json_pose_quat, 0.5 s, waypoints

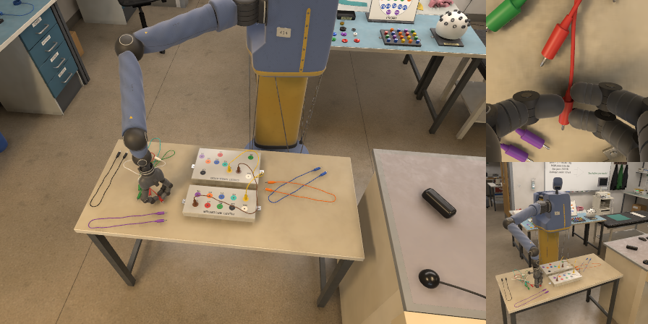R 773 -626 13, 9 9 -99, -71 70 0, 4, tips 0 -14 158, 15 12 159, -15 13 160. Base. Camera 1591 -227 1249, -64 -1 -77, -1 100 0
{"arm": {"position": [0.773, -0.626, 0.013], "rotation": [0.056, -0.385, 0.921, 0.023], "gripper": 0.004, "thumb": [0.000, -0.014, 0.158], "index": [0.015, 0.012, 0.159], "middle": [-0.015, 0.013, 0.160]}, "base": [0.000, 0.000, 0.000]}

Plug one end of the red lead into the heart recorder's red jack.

{"arm": {"position": [0.773, -0.626, 0.039], "gripper": 0.000, "thumb": [0.000, -0.010, 0.156], "index": [0.015, 0.010, 0.158], "middle": [-0.015, 0.008, 0.158]}}
